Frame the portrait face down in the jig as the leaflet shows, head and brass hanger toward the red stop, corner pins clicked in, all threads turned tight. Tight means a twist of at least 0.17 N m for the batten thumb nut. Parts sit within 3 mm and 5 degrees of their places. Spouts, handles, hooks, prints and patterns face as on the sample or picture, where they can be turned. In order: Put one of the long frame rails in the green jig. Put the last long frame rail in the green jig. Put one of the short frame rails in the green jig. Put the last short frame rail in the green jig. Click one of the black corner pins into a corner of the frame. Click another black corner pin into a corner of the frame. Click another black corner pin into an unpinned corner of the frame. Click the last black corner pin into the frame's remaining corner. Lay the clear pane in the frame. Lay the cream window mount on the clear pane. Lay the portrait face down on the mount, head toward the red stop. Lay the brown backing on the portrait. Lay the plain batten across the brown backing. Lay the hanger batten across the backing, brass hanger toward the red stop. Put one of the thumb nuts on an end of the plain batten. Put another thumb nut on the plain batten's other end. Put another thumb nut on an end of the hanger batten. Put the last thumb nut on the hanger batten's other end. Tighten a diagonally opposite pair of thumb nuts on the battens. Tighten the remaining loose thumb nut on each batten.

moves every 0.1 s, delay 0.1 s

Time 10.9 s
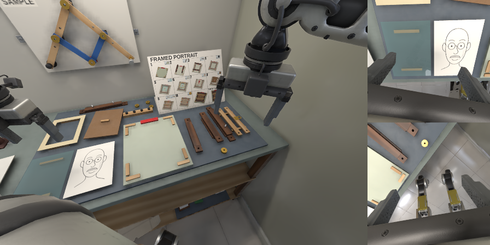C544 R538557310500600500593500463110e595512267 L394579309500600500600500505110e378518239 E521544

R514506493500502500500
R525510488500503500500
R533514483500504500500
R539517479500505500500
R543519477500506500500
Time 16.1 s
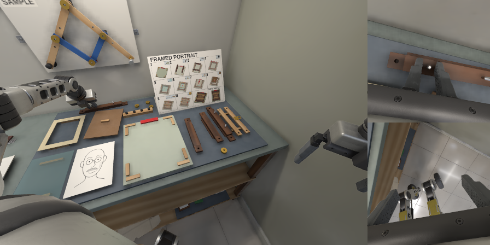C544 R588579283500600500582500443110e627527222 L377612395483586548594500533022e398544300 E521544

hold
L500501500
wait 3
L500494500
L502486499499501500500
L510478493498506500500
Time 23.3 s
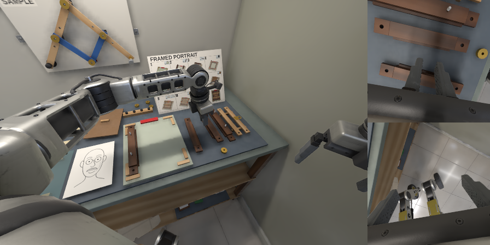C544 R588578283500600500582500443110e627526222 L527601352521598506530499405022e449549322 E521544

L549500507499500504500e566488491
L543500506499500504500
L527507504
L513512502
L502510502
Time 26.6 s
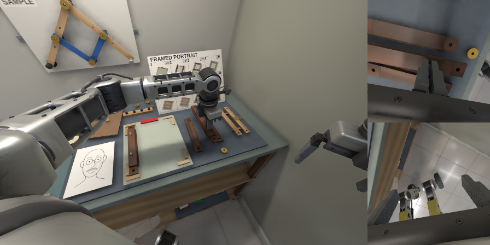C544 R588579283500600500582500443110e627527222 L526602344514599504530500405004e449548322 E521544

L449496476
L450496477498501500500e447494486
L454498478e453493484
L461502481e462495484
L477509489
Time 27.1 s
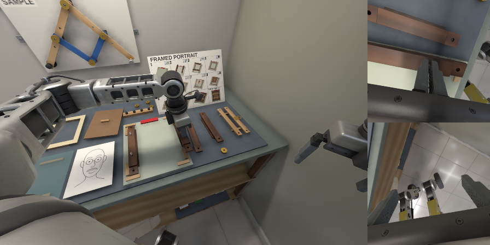C544 R588579283500600500582500443110e627527222 L500600332514599502530497404004e421547316 E521544

L492514496
L499511499
hold
L500500501
hold
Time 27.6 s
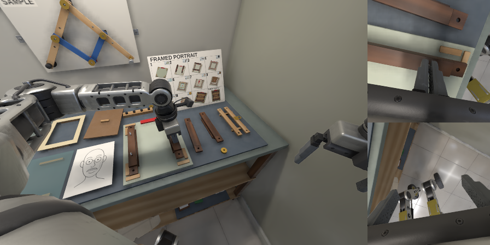C544 R588579283500600500582500443110e627527222 L494604329514599501529497404004e415548313 E521544

hold
L501501500500499500500
L501503500
L501505500500499499500
L501506500
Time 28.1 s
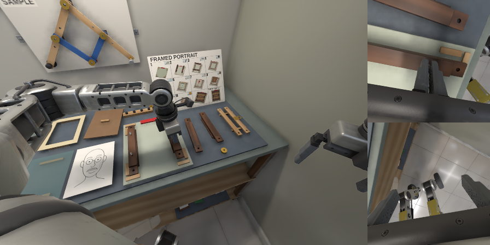C544 R588579283500600500582500443110e627527222 L494605329514599501530497405004e416548313 E521544

L500506500
L500505500
L500504501
L500503502
L500503502501500500500
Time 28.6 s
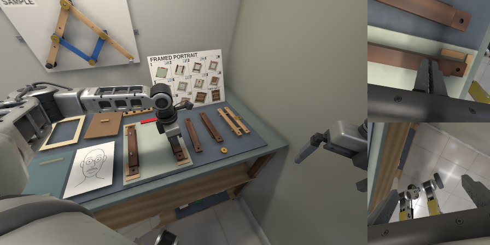C544 R588579283500600500582500443110e627527222 L494608329515599501531496405004e416549312 E521544

L500503502502500500500
L500504502503500500500
L500504501503500501500
L501503502
L503502502
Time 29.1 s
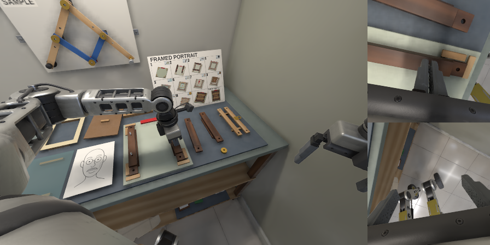C544 R588579283500600500582500443110e627527223 L494610329514599504531500405004e416550313 E521544

hold
hold
hold
L500500500500500500500
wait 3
L500500500500500500518
hold
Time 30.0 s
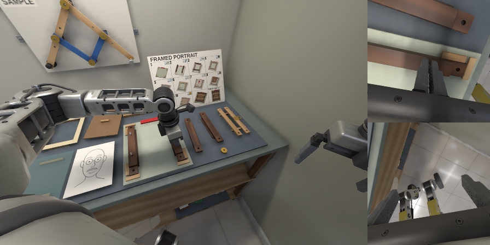C544 R588579283500600500582500443110e627527222 L495610329513599504530500405004e417550313 E521544

hold
hold
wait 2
L500494501500499499500
L501486502500498499500
L508481508499490500500
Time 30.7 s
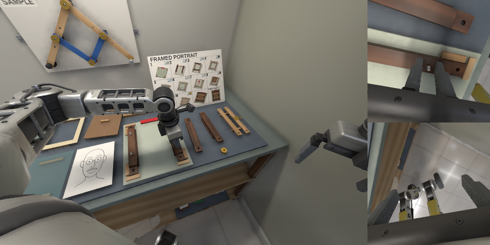C544 R588579283500600500582500443110e627527222 L495609329514599504531500405022e417550313 E521544

L518481515497479501500
L530488523495466502500
L538496529494456502500
L542501532494452502500
L542501533495452502500e557501510
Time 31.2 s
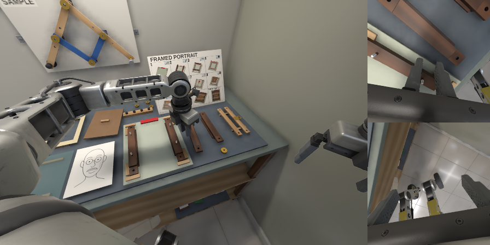C544 R588579283500600500582500443110e627527222 L507602339510599503571495429022e431550319 E521544

L543501533496452503500e560496506
L542501532497452503500e562495501
L538502529498456503500e561494496
L532502525499462502500e556493492
L521506517500475501500e540496492
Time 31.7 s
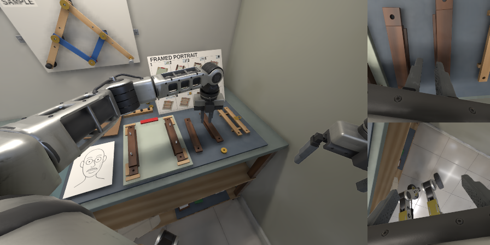C544 R588579283500600500582500443110e627527222 L528603355502600500600498508022e463548321 E521544

L510512508500489501500e521501493
L502511503501497500500e506503498
L500506501
hold
hold
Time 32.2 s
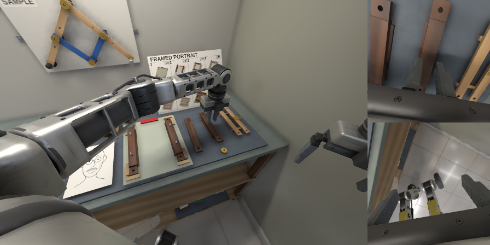C544 R588579283500600500582500443110e627527222 L534607359501600500595499531022e475548318 E521544

L499505500500501500522
L499511499499501501500
L499515499
L501515499
L500513500
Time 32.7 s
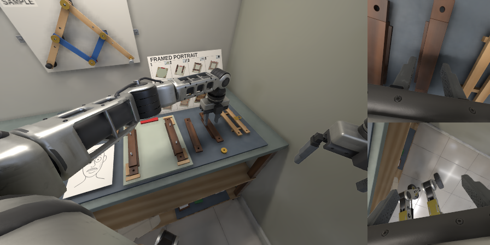C544 R588579283500600500582500443110e627527222 L534611359500600500595500530044e476550317 E521544

L500511500
L500506500
hold
hold
L500500500500500500460
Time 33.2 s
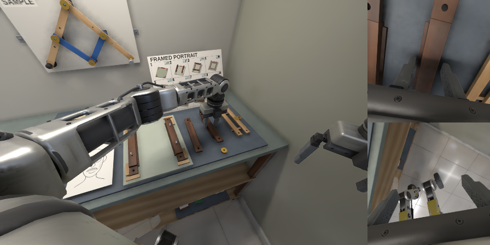C544 R588579283500600500582500443110e627527222 L534615359500600500595500530044e477552316 E521544

L500500500500500500460
L500500500500500500472
hold
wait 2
L500492500
L499484498500502500500
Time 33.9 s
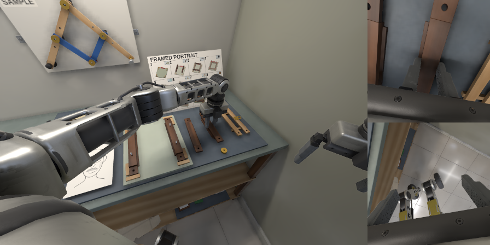C544 R588579283500600500582500443110e627527222 L534615359500600500595500530027e477552316 E521544

L490479491499509500500
L479479482498516500500
L467483472497524499500
L461487465497531499500e443502507
L458490462497534499500e444499503
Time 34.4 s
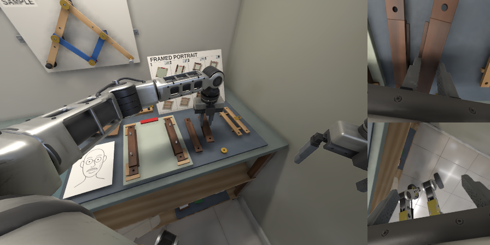C544 R588579283500600500582500443110e627527222 L524605350501600498600499503027e462551320 E521544

L458490461496534500500e448497499
L457491461496533499500
L458492461496534498500
L457493461496534498500
L457494462496534498500
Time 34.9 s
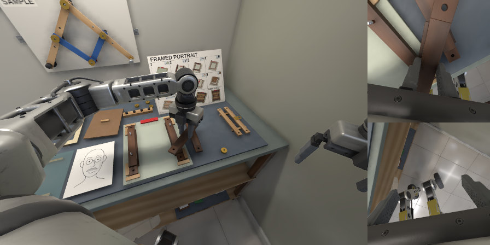C544 R588579283500600500582500443110e627527222 L502600330501600492583495444027e434550319 E521544

L458498462496534497500
L459502462496534497500
L463508465497530497500
L469513472497525497500
L481517483498515498500
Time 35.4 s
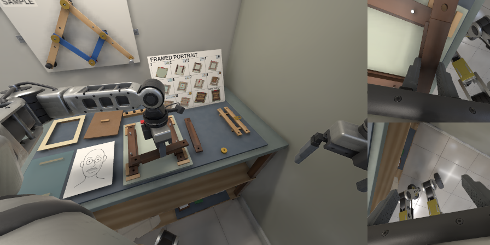C544 R588579283500600500582500443110e627527222 L481601311500599487538488408027e411548310 E521544

L493517494
L499511499
hold
hold
L500500500
hold
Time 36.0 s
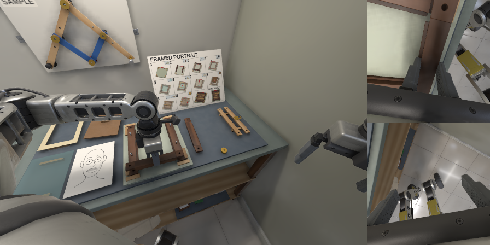C544 R588579283500600500582500443110e627527222 L478606308500599486530486406027e406549306 E521544

L501502500
L501504499
L501505499500500501500e503500502
L501505500e503500502
L502504501e502500502
L502504500
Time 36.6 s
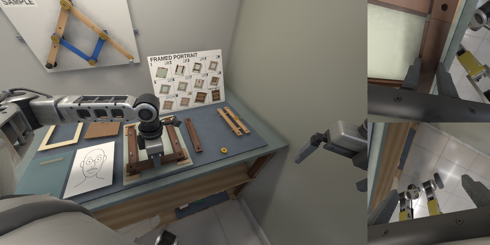C544 R588579283500600500582500443110e627527222 L478608308499599486530487406027e407550307 E521544

L502502501500500499500
L502501501
L501501501500500498500
L500501500501500497500
L499501501501500497500
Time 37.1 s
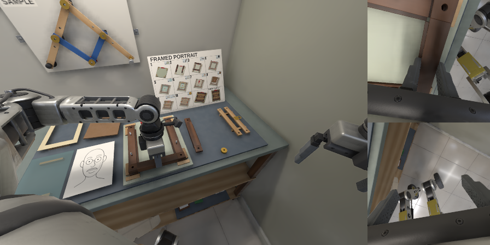C544 R588579283500600500582500443110e627526222 L479610308501599486530486406027e407550307 E521544

L499501502
L499501502501500500500
L499501501
L499501501503500501500
L499502501504500501500
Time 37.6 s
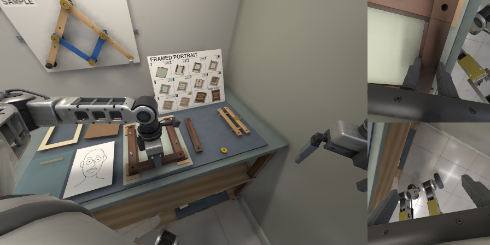C544 R588579283500600500582500443110e627526222 L478610309503599487530487405027e405550306 E521544

L499502501505500502500
L499503501506500502500
L500503500506500502500
L500503500505500501500
L500503500503500501500
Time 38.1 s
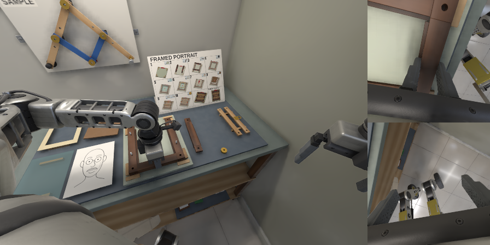C544 R588579283500600500582500443110e627527222 L478611309501600496530496405027e406550306 E521544

L500503499502500501500
hold
hold
hold
L500501500500500500517
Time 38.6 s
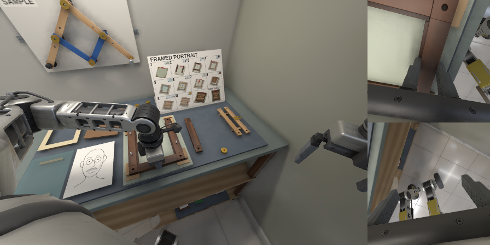C544 R588579283500600500582500443110e627526222 L478612309500600500530500405027e407551306 E521544

hold
hold
hold
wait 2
L500493500
L501485501500499500500
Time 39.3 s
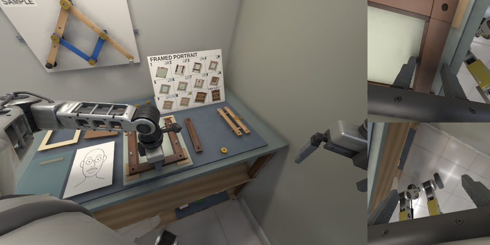C544 R588579283500600500582500443110e627526222 L478612309500600500530500405044e407551306 E521544

L508480509500490500500
L517480519500479500500
L527485530500467500500
L533491537500459500500
L536495540500455500500
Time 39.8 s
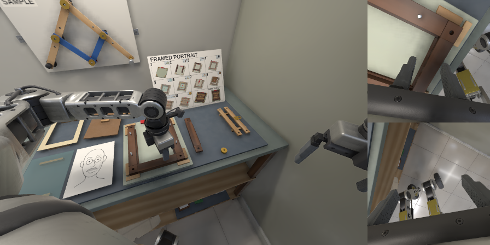C544 R588579283500600500582500443110e627526222 L485604316500600500556500417044e413550311 E521544

L536497540500454500500e541502517
L536499541500454500500
L536501541501455500500
L533503537501458500500
L528505532501463500500
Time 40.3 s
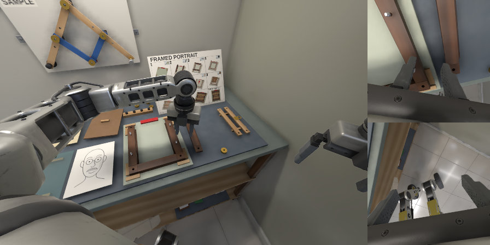C544 R588579283500600500582500443110e627527222 L504602337499600499599501486044e435553319 E521544

L517510521501477500500
L507513509501491500500
L501510502501498499500
hold
L500501500
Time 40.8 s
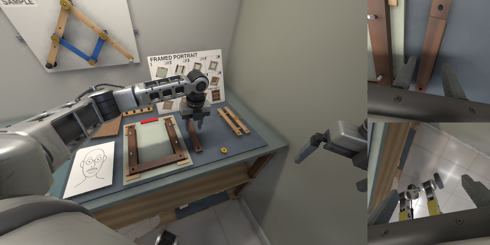C544 R588579283500600500582500443110e627527222 L512607346500600499598501522044e446555320 E521544

hold
L500501500
L499506501
L498511501501500501500
L499514501
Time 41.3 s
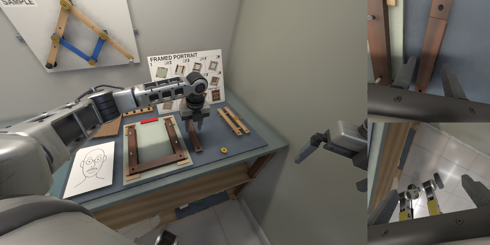C544 R588579283500600500582500443110e627527222 L512609347500600500598500522044e446556320 E521544

L500514501
L499513500
L500511500
L500507500
hold
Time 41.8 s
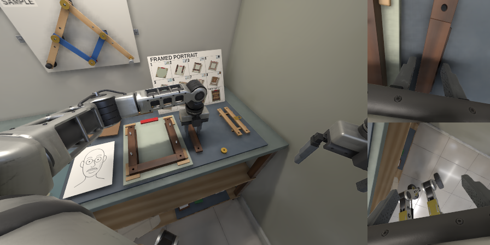C544 R588579283500600500582500443110e627527222 L512615347499600500598501522044e446558319 E521544

hold
hold
L500500500500500500460
L500500500500500500460
L500500500500500500460
L500499500500500500490
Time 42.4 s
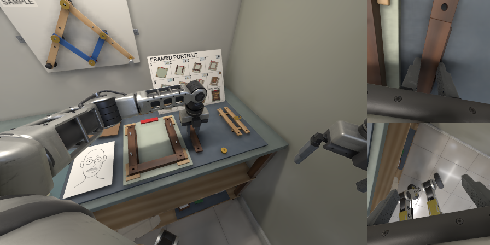C544 R588579283500600500582500443110e627527222 L512615347499600500598501522027e446559318 E521544

L500499500500500500490
L500500500500500500490
L500500500
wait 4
L500493500
L499485500
L493476502500505500500
L485470505501512500500e486482505
L473470508501522501500
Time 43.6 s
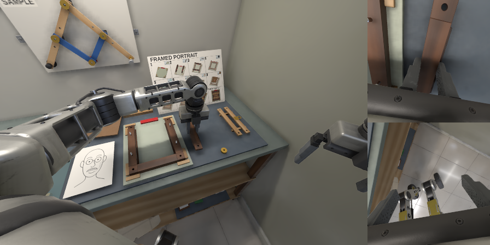C544 R588579283500600500582500443110e627527222 L511610347499600501598501519027e445556319 E521544

L462475511502531503500
L455485513502537503500
L452495514502541504500
L450501515502542505500
L450502515502542505500
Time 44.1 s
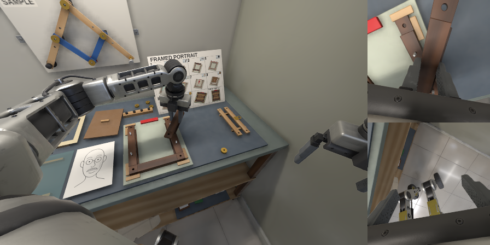C544 R588579283500600500582500443110e627527222 L491599353497600505593505463027e428548318 E521544

L450503514501542506500
L451505513501541507500
L457508512501536506500
L466511510500528505500e481494489
L481514506500516503500
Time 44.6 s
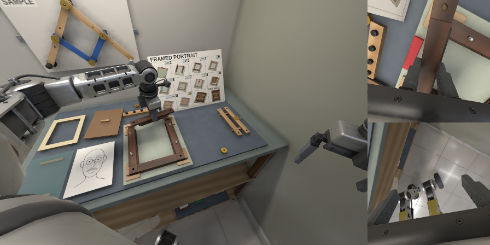C544 R588579283500600500582500443110e627527222 L465602360493599512543514411027e411545311 E521544

L494513502500506501500
L500509500
hold
L500500500
hold
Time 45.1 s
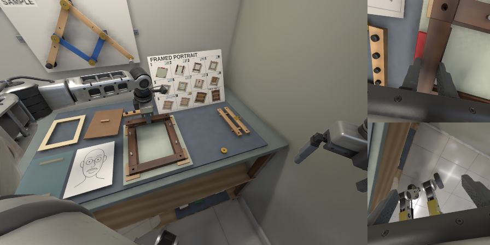C544 R588579283500600500582500443110e627527222 L460607362492599513530514406027e409545310 E521544

L500500500
L501502500500501500500
L501504499
L500505499
L500505499
L501504500
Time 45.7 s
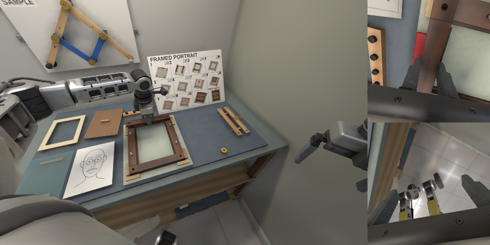C544 R588579283500600500582500443110e627527222 L461609362492599513529514405027e409546310 E521544

L503503501
L503502501501500499500
L502502500501500498500
L500501500501500498500
L500501499501501498500
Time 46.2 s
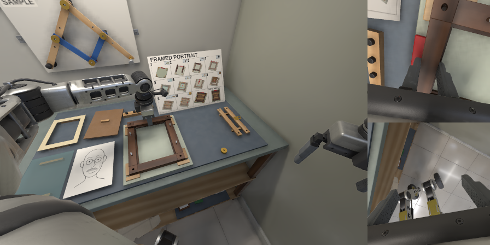C544 R588579283500600500582500443110e627527222 L462610362494599514529515405027e409546309 E521544

L500501498501500498500
L500501498500500498500
L500500498499500499500
L500501498498500499500
L500501499497500499500
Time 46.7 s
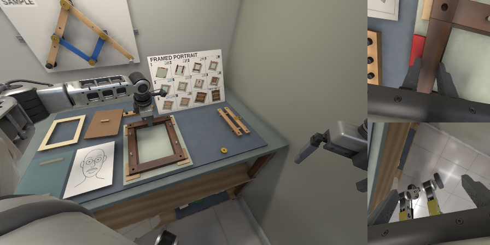C544 R588579283500600500582500443110e627527222 L462610361497599514529514405027e408546308 E521544

L500502499496501499500
L500502499495501499500
L500503499494500498500
L500503500495501498500
L500504500496501499500
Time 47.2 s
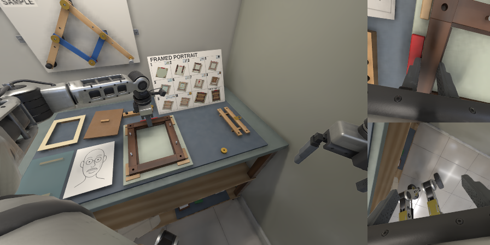C544 R588579283500600500582500443110e627527222 L461612361500600505530505405027e409547309 E521544

L500503500497500500500
L500502500498500500500
L500501501
hold
hold
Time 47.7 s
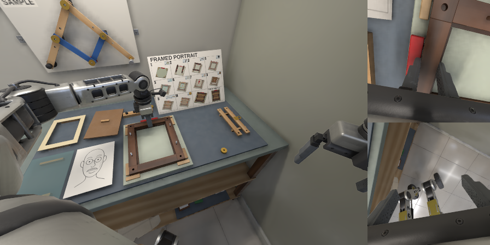C544 R588579283500600500582500443110e627527222 L461613361500600502529501404027e411547310 E521544

hold
L500501500500500500517
hold
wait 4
L499495500
L499489501
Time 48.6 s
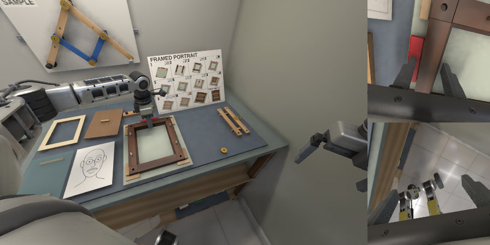C544 R588579283500600500582500443110e627527222 L462613361500600502529501404044e411547310 E521544

L496482506500497499500
L492480513499492499500
L485485525499485500500
L480492535499480500500
L476496540499477500500
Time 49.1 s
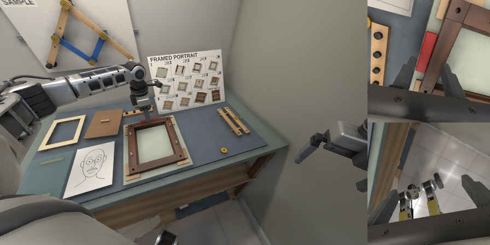C544 R588579283500600500582500443110e627527222 L458605367501600501540500409044e412545311 E521544

L475497539500477500500
L478498535500479501500
L482501529500483501500
L490506517500490500500
L496511506
